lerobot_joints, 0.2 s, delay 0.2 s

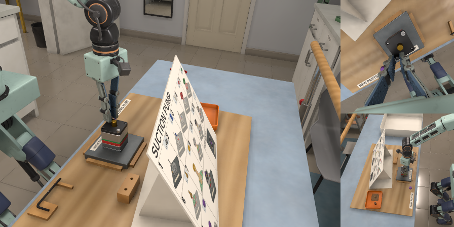R joints 14 16 18 112 -6 53 -155, 456 17 128, 0 1 -100, -30 -95 -1, 14. Torso joints 279. Base. Camera 778 -587 569, -20 82 -54, 96 27 6
{"j1.pos": 13.9, "j2.pos": 15.9, "j3.pos": 18.3, "j4.pos": 112.1, "j5.pos": -5.6, "j6.pos": 52.9, "j7.pos": -155.1, "grip.pos": 10, "t1.pos": 279.3, "forward.pos": 0.0, "left.pos": 0.0, "turn_left.pos": 0.0}

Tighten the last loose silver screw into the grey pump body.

{"j1.pos": 14.0, "j2.pos": 15.8, "j3.pos": 18.3, "j4.pos": 112.2, "j5.pos": -5.6, "j6.pos": 52.8, "j7.pos": -155.1, "grip.pos": 0, "t1.pos": 279.3, "forward.pos": 0.0, "left.pos": 0.0, "turn_left.pos": 0.0}
